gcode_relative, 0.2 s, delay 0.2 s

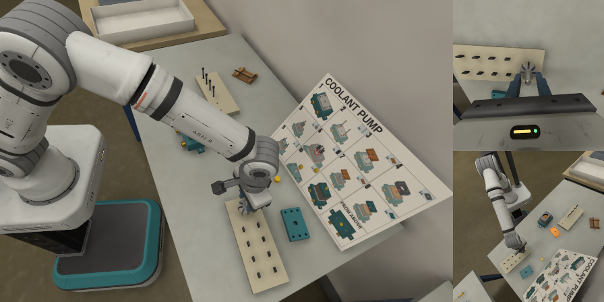R 635 -122 83, 1 0 -100, -35 94 0, 32. Base. Camera 526 -362 693, 9 56 -83, 100 -8 5

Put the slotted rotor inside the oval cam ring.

G91 G1 X0.0 Y0.5 Z-0.5 A0.0 B0.0 C0.0 S0.0
